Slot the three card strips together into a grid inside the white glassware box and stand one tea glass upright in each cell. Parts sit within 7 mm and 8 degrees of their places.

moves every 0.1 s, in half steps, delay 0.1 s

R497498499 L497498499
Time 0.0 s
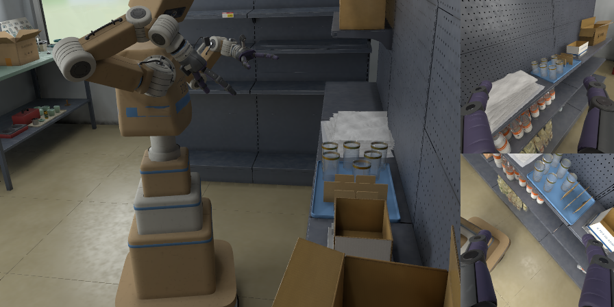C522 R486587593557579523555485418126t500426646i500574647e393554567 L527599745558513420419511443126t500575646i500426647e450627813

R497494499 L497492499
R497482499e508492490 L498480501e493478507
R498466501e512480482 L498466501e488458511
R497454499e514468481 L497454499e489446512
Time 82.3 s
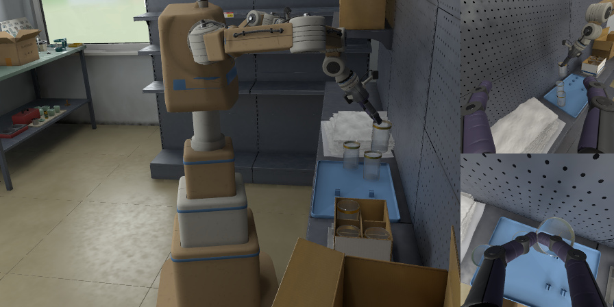C522 R607621603559581499506495400000t500493645i500506646e543545556 L572571719558513420419510443126t500575646i500426647e489593792

R470498397494518502500e464494447
R472498398494518502500e463498450
R472498398494518499500e461504449
R470498397494518499500e456504450
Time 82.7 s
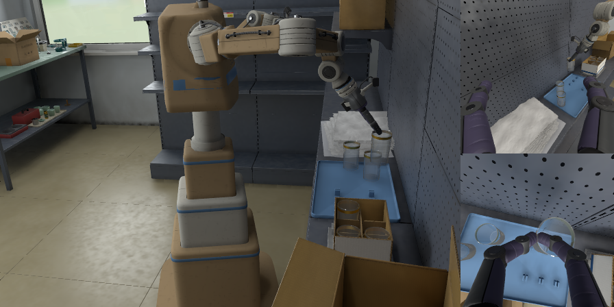C522 R601621581558581489493491401000t500493645i500506646e534544544 L572571719558513420419511443126t500575646i500426647e489593792

R470496397496518501500
R473496400496518501500
R470498397494518502500
R470498399493516500500
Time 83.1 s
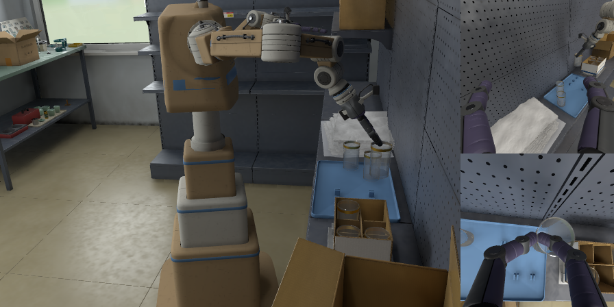C522 R595621558556580479480488403000t500493645i500506646e522546534 L572571719558513420419511443126t500575646i500426647e490593792

R472496398494518499500
R473496400494518499500
R472496398496518501500
R471496401496518501500
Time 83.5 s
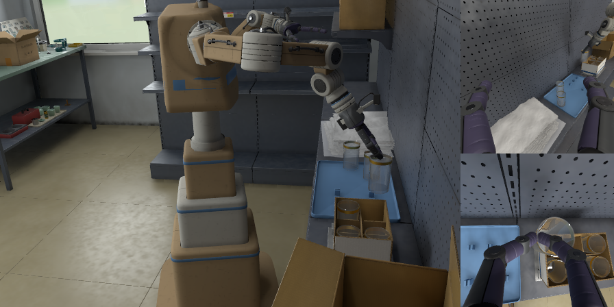C522 R589621536553579469468485407000t500493645i500506646e510549526 L572571719558513420419511443126t500575646i500426647e490593792

R473496404494516499500
R479496423494514499500
R482496445496510501500
R491496472497506499500
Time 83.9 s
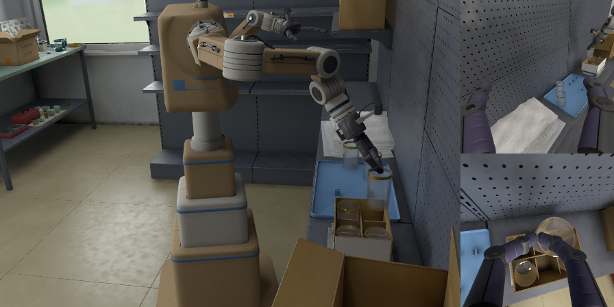C522 R584621517549578461458482411000t500493645i500506646e502551523 L572571719558513420419511443126t500575646i500426647e490593792

hold
R498496501
hold
R497498502
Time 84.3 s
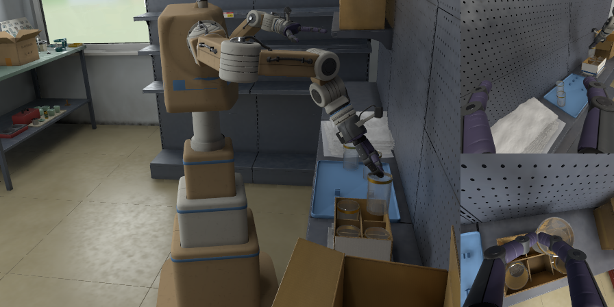C522 R584621515548578460456482412000t500493645i500506646e502551523 L572571719558513420419511442126t500575646i500426647e490593792

R495514503503500498500
R494534502507500495500
R494550502
R496558501503500498500
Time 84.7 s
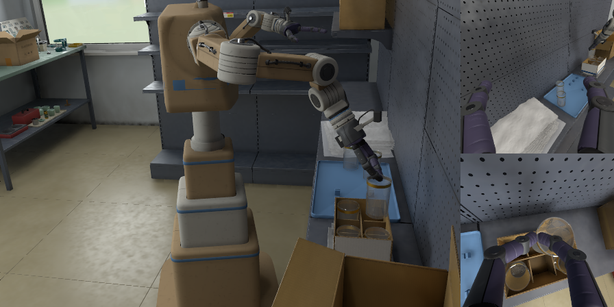C522 R583627515549578462456485412000t500493645i500506646e501553523 L572571719558513420419511442126t500575646i500426647e490593792

R497562502e518506505
R497560502
R499558503
R497560502
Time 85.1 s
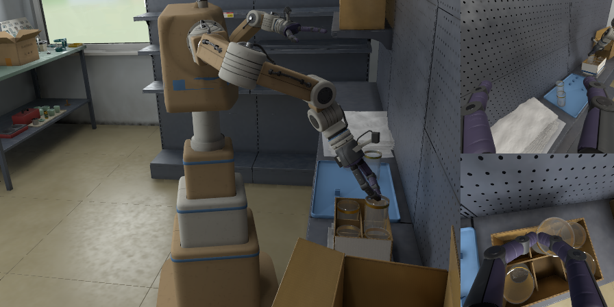C522 R583641515549579463455486412000t500493645i500506646e505555524 L572571719559513420419511442126t500575646i500426647e490593792

R497546502
R497532502
R497518502e505516504
R497510502t500520489i500469480e504510502
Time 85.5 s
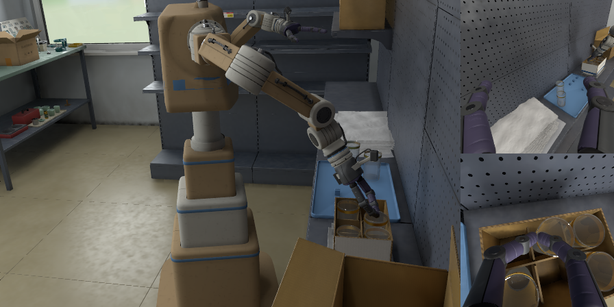C522 R583650515549579463456486411000t500493645i500506646e508558525 L572571719558513420419511442126t500575646i500426647e490593792

Re504502502
R498498501
hold
hold
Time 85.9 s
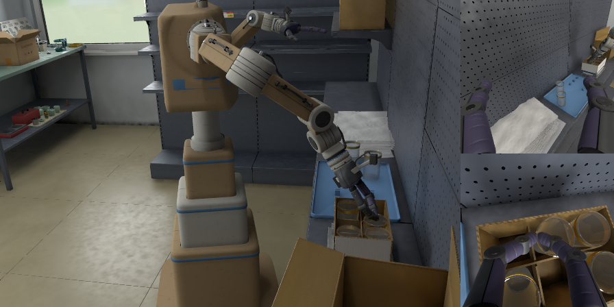C522 R583651515550578463456486411000t500493645i500506646e508559525 L572571719558513420419511442126t500575646i500426647e489593791

Rt500516492i500476486
Rt500505498i500491496
Rt500499500i500501500
Rt500497500i500503500
Rt500495500i500504500
Rt500492501i500507500
Rt500494501
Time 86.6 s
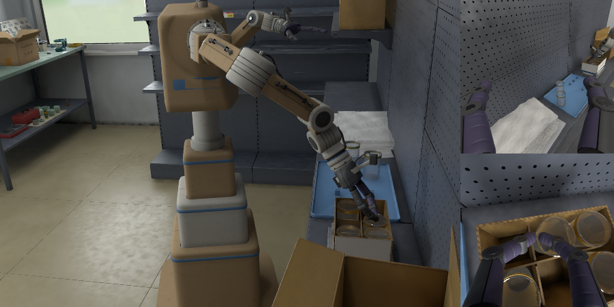C522 R583652515550579463456486411005t500489645i500510646e508559525 L572571719558513420419511442126t500575646i500426647e489593791

Rt500497500i500504500
R498494501
R498484501
R499468503
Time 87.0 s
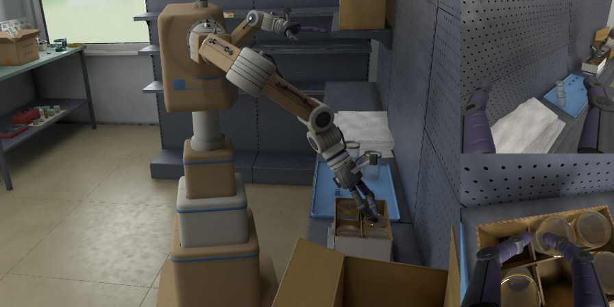C522 R583651515550579463456486411014t500484645i500515646e508558525 L572571719558513420419511442126t500575646i500426647e489593791

R498442508500498500500
R499428523
R503448558501496502500
R509476591504492502500
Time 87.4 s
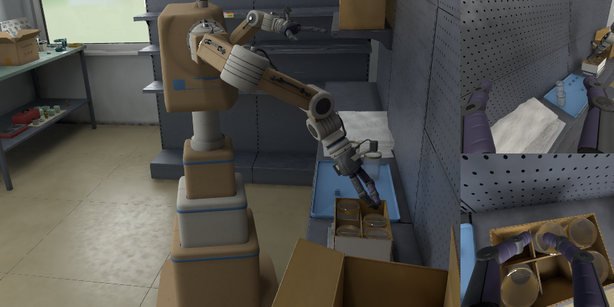C522 R583640519550578464457487411014t500484645i500515646e505555524 L572571719558513420419511442126t500575646i500426647e489593792

R513492607504490502500
R511496611503492501500
R509496613504492499500
R507498609506490501500e568494543
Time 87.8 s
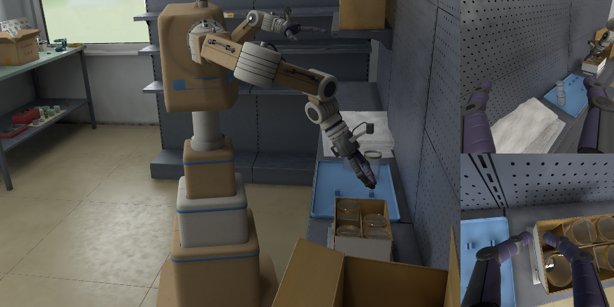C522 R586639541552580469463489408014t500484645i500515646e517555530 L572571719558513420419511442126t500575646i500426647e490593791

R508498611504490502500
R511496609503490501500
R511498611504490499500
R509498608506492501500
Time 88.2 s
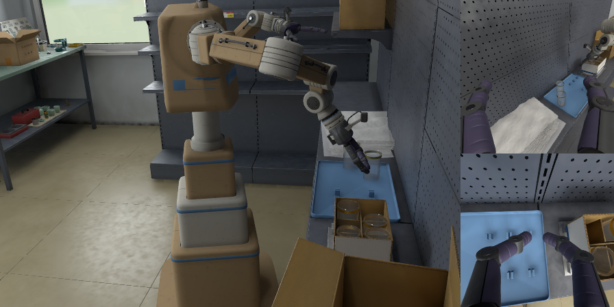C522 R589639565554581476470491405014t500484645i500515646e532555541 L572571719559513420419511442126t500575646i500426647e490593792

R509496608504492502500
R509498608504490502500
R508498611504490499500
R509496608504490499500e547490587
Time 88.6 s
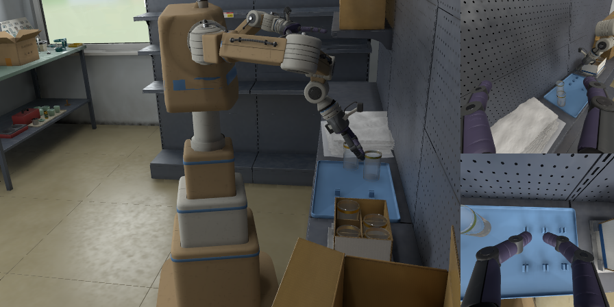C522 R591639589555582482477494403014t500484645i500515646e544556558 L572571719559513420419511442126t500575646i500426647e490593792

R509496605503490501500e542482593
R509496605503490501500e532490592
R507498606506492501500e523500586
R507500606506490501500
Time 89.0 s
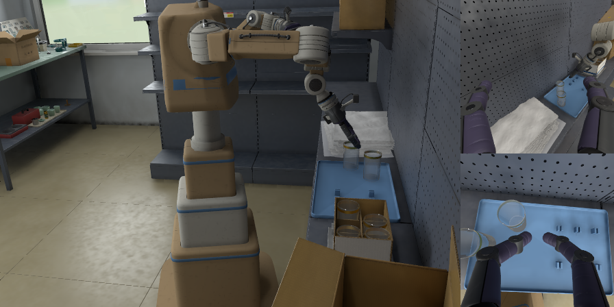C522 R594639613556582488484497401014t500484645i500515646e551553578 L572571719559513420419511442126t500575646i500426647e489593792

R507506595504490499500
R505518579504492499500
R503532547
R501538519
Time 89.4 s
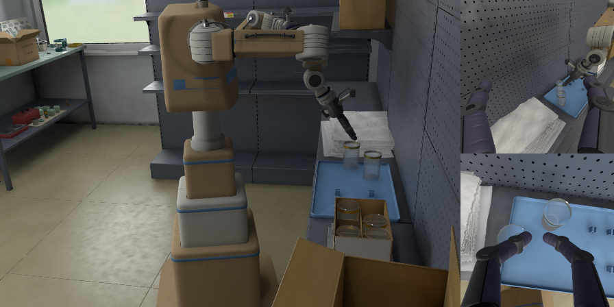C522 R596642632556583493489499401014t500484645i500515646e553558591 L572571720559513420419510442126t500575646i500426647e489593792

R498524501
hold
hold
hold
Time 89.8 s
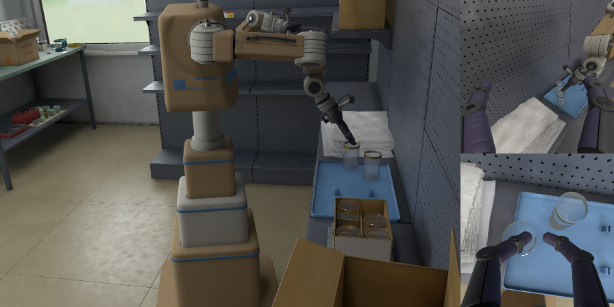C522 R596647633556583494489500401014t500484645i500515646e553560592 L572571719558513420419511442126t500575646i500426647e489593792

R499512498t500504500i500496500
R499526498
R498526497i500496500
R496520498t500504500i500495500
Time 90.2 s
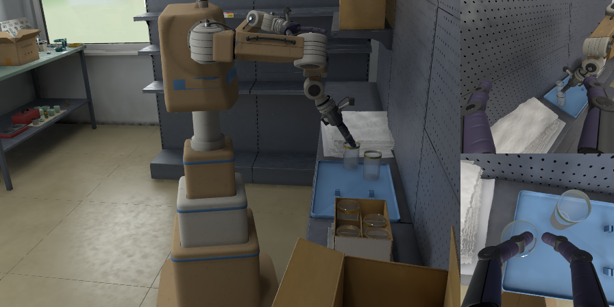C522 R596650633556583494489500401008t500488645i500512646e552563592 L572571720558513420419510442126t500575646i500426647e489593792

R498510497
Rt500504501i500495500
Rt500504500i500495500
Rt500502499i500495498
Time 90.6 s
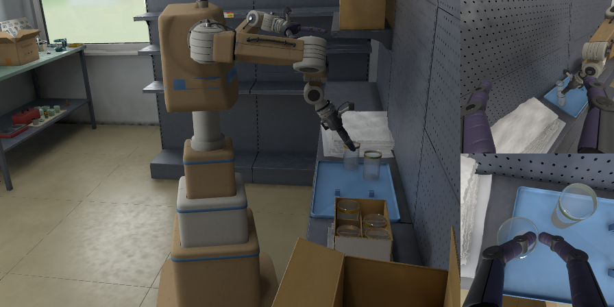C522 R596653633556583494489500401001t500491646i500508647e552564592 L572571720558513420419511442126t500575646i500426647e489593792

Rt500511494i500482490
Rt500519489i500472482
Rt500521487i500470480
Rt500521488i500470481
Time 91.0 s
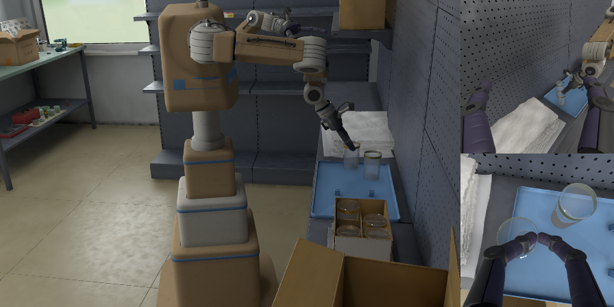C522 R596653633556583494489500401000t500493645i500506646e552564592 L572571719558513420419510442126t500575646i500426647e489593792

R497494499
R497488499
R497478499
R498466497
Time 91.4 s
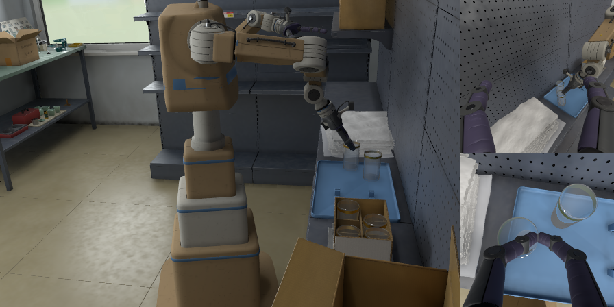C522 R596651633556583494490500401000t500493645i500506646e552563592 L572571719558513420419510442126t500575646i500426647e489593792

R498438497
R498410497
R496394491e501414494
R494394477500504500500e494392495
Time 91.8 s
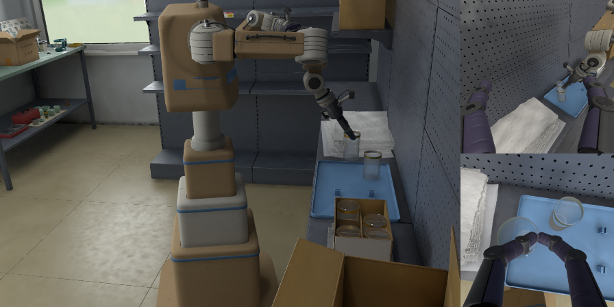C522 R596637633556583494490500401000t500493645i500506645e553551590 L572571719558513420419510443126t500575646i500426647e489593792

R491414448502512499500e486396476
R487438417503518501500e483430451
R485468396503522501500e484464434
R484488388503524501500
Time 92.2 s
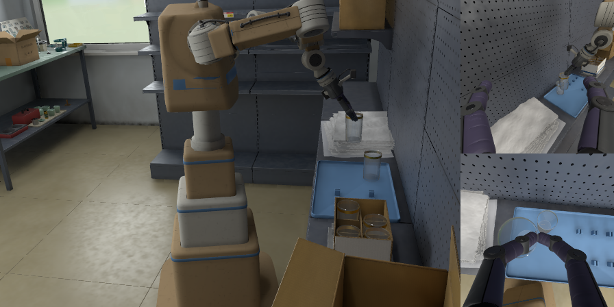C522 R594621620556582491481502402000t500493645i500506645e550535580 L572571720558513420419510443126t500575646i500426647e489593792

R484496388503524501500
R482496389502522499500
R482498389502522499500
R481498391502524499500
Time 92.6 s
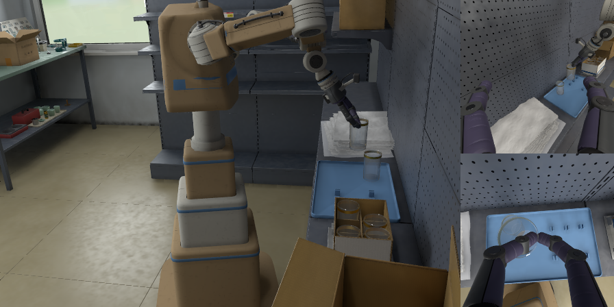C522 R591621596555582483465504406000t500493645i500506645e544535563 L572571719558513420419510443126t500575646i500426647e489593792

R482498389502524499500
R483498390502522499500
R484496388503524498500e444506425
R482496389504524499500e439512428
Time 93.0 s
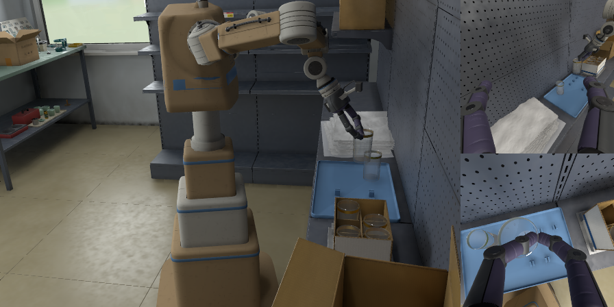C522 R587621573552582476450506414000t500493645i500506645e533537545 L572571719558513420419511443126t500575646i500426647e489593792

R481496391503522501500e436522432
R483496390502522499500
R483496390501524497500
R483496390503524498500
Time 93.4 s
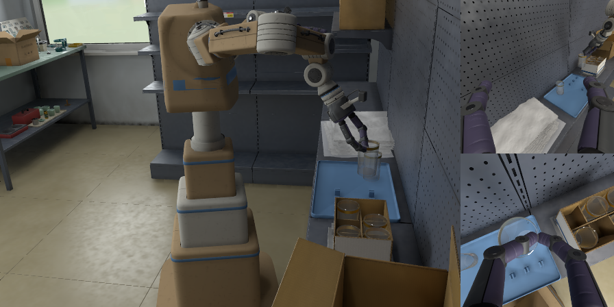C522 R584621549547583469436508424000t500493645i500506645e519542532 L572571719558513420419511443126t500575646i500426647e490593792

R484498392503522498500
R484496399501520497500
R486496415501518497500
R488496440502514499500
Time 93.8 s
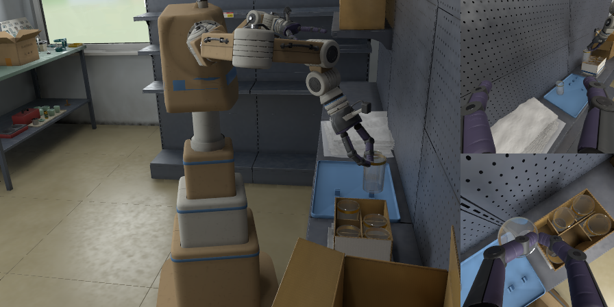C522 R580621526543583464425511435000t500493645i500506645e506547525 L572571719558513420419511443126t500575646i500426647e490593792

R493496468
hold
hold
hold
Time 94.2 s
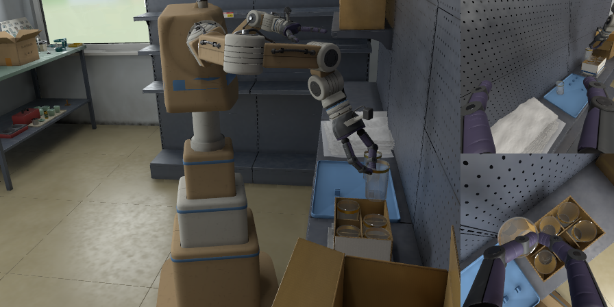C522 R580621520541583463422511439000t500493645i500506645e504548524 L572571719558513420419511442126t500575646i500426647e490593792

hold
hold
R498494504
R499494506
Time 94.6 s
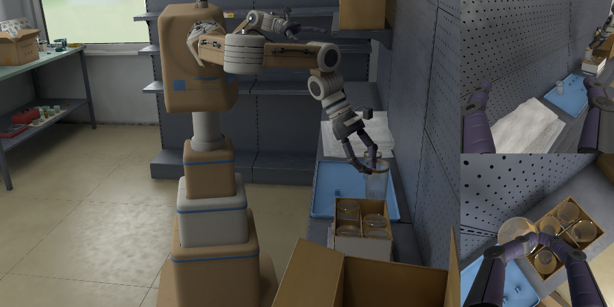C522 R579621520541583463422511439000t500493645i500506645e505547524 L572571719558513420419511442126t500575646i500426647e490593792

hold
R497496502
hold
R498498501
R497512502497500502500
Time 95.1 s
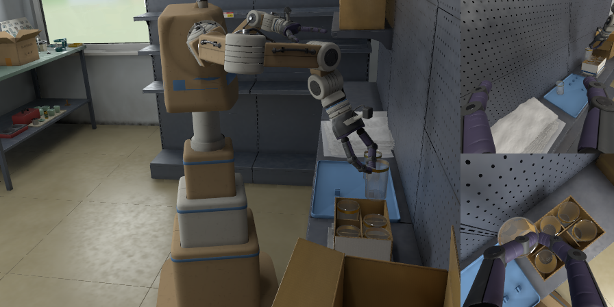C522 R580621521541583463422511439000t500493645i500506645e505547524 L572571719558513420419511442126t500575646i500426647e490593792

R496532505492500506500
R497546507493500505500
R498556504497500502500e522520507
R496560501e515524504
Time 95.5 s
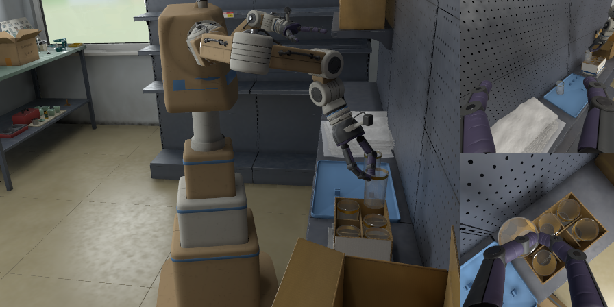C522 R579629521539583459422506438000t500493645i500506645e510549526 L572571719559513420419511442126t500575646i500426647e490593792

R496562501500500500500e516522509
R497560502e517524508
R498558504
R498550501
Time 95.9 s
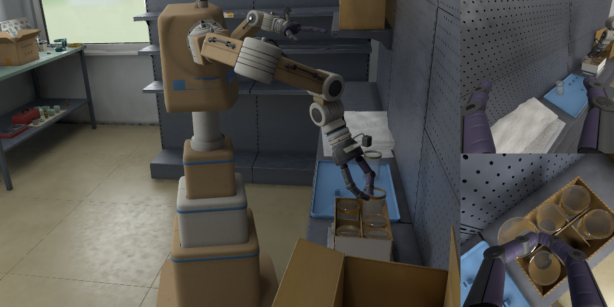C522 R579643521538583459421505439000t500493645i500506645e514554528 L572571719559513420419511442126t500575646i500426647e490593792

R497534499
R497520502e502518503
R497512502
hold
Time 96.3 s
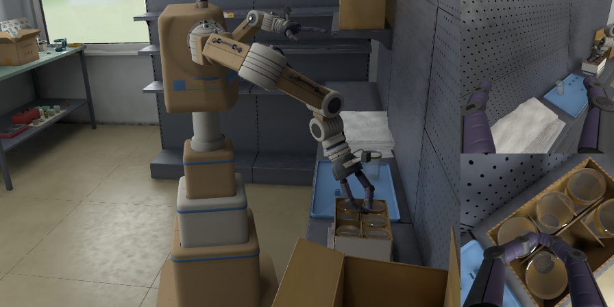C522 R579651521538583459421505439000t500493645i500506645e515558529 L572571719558513420419511442126t500575646i500426647e490593792

R498498501
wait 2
Rt500513494i500481490
Rt500502499i500496499
Rt500498500i500502500
Rt500497500i500503500
Rt500495500i500506500
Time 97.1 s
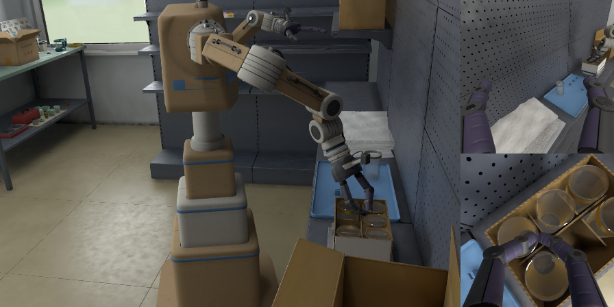C522 R579651522538583459421506438001t500491645i500508646e514558528 L572571719558513420419511442126t500575646i500426647e490593792

Rt500493500i500507500
Rt500496501
hold
R497492499i500501501
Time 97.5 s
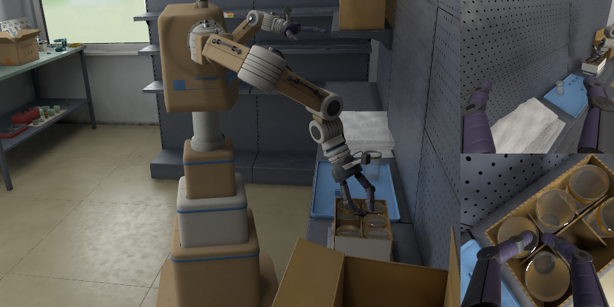C522 R579651521538583459421506438013t500485646i500514646e514558528 L572571719558513420419511442126t500575646i500426647e490593792

R497480499
R498462504t500499500
R501438512500498500500
R509432530500494500500
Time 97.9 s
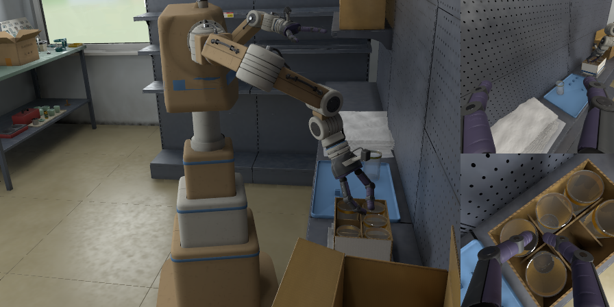C522 R579646522538583459422506438014t500484646i500515647e512555527 L572571719558513420419511442126t500575646i500426647e490593792

R518454565499488503500
R527480596499484506500
R531494605499482506500
R530498608499480503500e573490550
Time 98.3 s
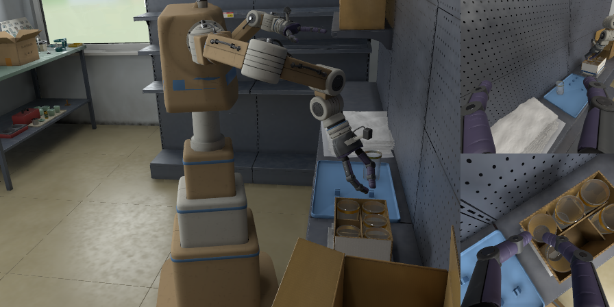C522 R584638537541583463428504431014t500484646i500515647e522553533 L572571719559513420419511442126t500575646i500426647e490593792

R529498606499480503500e569494555
R528496604499480503500e564498558
R528498604502480503500e560500563
R530496608502480503500 Le504502499
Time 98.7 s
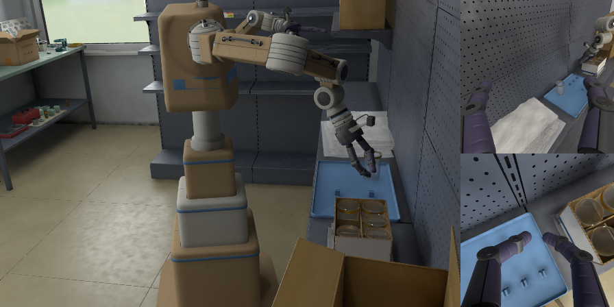C522 R591639560544584469439503421014t500484646i500515647e535552545 L572571719559513420419511442126t500575646i500426647e490593792

R530496603501480504500e549502568
R530494608499480503500e550504573
R525502604499480503500
R529496606501480502500
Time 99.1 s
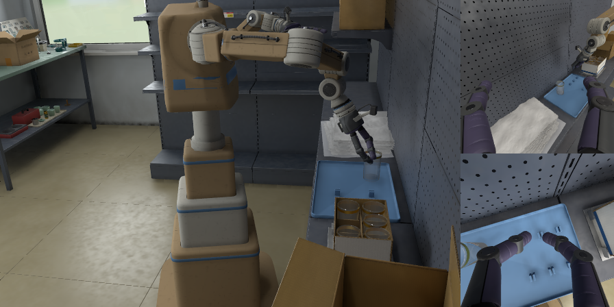C522 R598639583546585475451501413014t500484646i500515647e546552561 L572571719559513420419510442126t500575646i500426647e489593792

R530496603501480502500
R528498602499480503500
R528498605501480504500
R528500597501482502500
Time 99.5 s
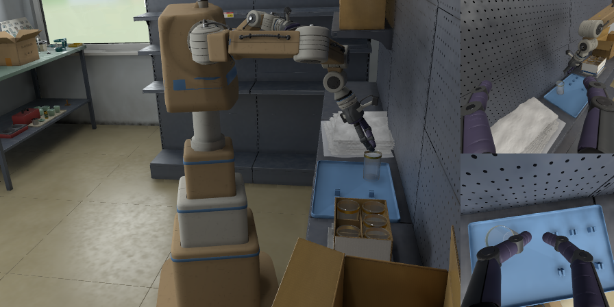C522 R605639605547587482464500407014t500484646i500515647e551553578 L572571719559513420419510442126t500575646i500426647e489593792

R525508590501482502500
R520520571501486502500
R510534539502492499500
R503534512502496499500
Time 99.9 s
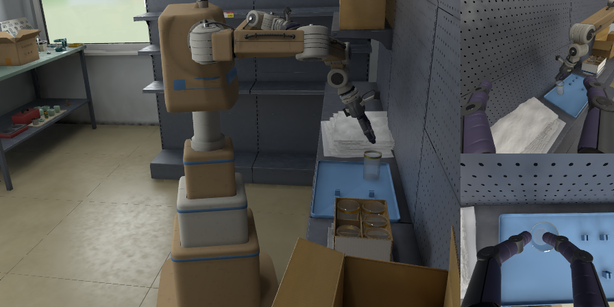C522 R610642623546588487475499403014t500484646i500515647e553557591 L572571720559513420419510442126t500575646i500426647e489593792

R499518498
R496504498
hold
hold
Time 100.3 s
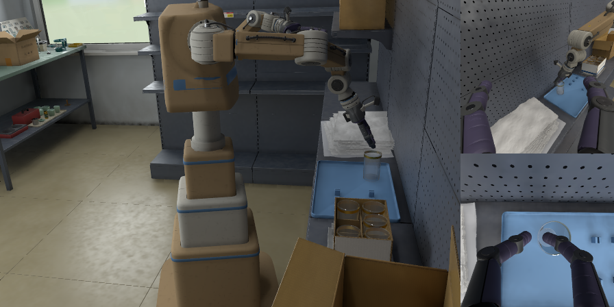C522 R610646624547588488476500403014t500484646i500515647e553559592 L572571719558513420419511442126t500575646i500426647e489593792

hold
hold
R498498494
R497498492
hold
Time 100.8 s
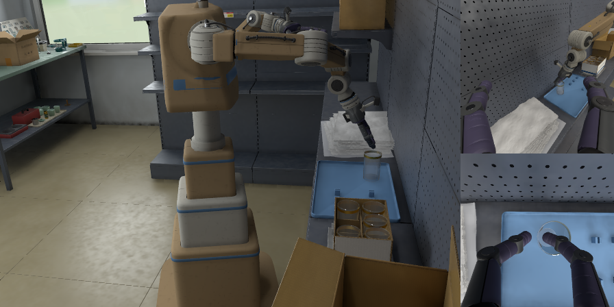C522 R610646623547588488476500403014t500484646i500515647e553559591 L572571719558513420419510442126t500575646i500426647e489593792

hold
R499500498t500502500i500498500
R499512498t500505500i500494500
R498524497t500505500
R498526497t500505500i500494500
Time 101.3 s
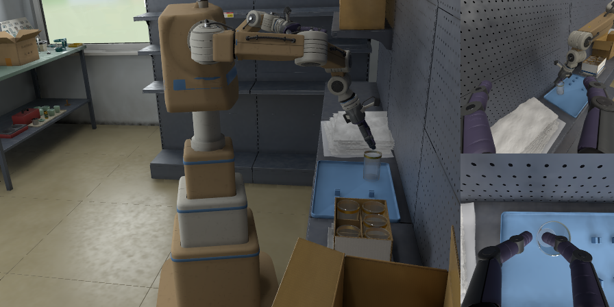C522 R611648623547588488476500403008t500487646i500512647e553561591 L572571720558513420419510442126t500575646i500426647e489593792

R496520498t500505500i500494500
Rt500505500i500494500
R497500499t500504498i500494497
Rt500512494i500481490
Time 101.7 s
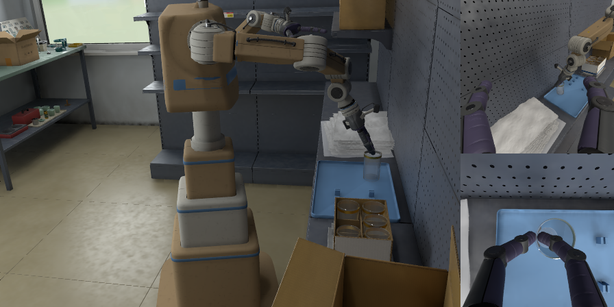C522 R610652623547588488476500403000t500491647i500508648e552563592 L572571719558513420419511442126t500575646i500426647e489593792

Rt500520488i500470481
Rt500522487i500468478
Rt500522487i500468478
R498494497i500468479
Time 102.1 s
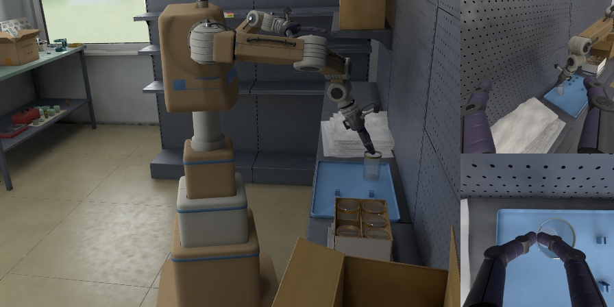C522 R611652623547588488476500403000t500493645i500506646e552563592 L572571719558513420419510442126t500575646i500426647e489593792

R498490497
R499478498
R499464498
R498438497
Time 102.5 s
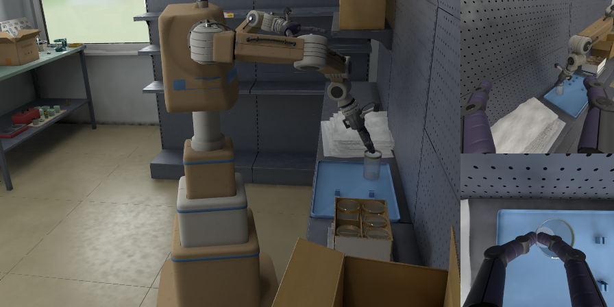C522 R611650623547588488476500403000t500493645i500506646e553560591 L572571719558513420419510442126t500575646i500426647e489593792

R495412496
R493396490500502500500
R490396478498504501500
R482414449497510502500e492430474
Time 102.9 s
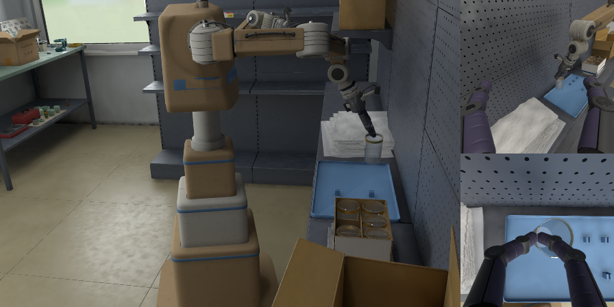C522 R610631622547587488475500403000t500493645i500506646e552548586 L572571720558513420419510443126t500575646i500426647e489593792

R471442423497516502500e486424466
R463468404495520503500e482438456
R459488395495522503500e482464449
R460496392495524503500
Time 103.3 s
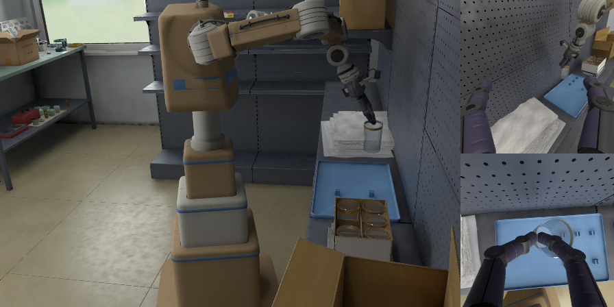C522 R604621606544588481464497407000t500493645i500506646e549535576 L572571719558513420419511443126t500575646i500426647e489593791

R461498393493524505500
R462498395493522505500e479484451
R461496393495522503500e475484449
R460496396495522503500e472492444
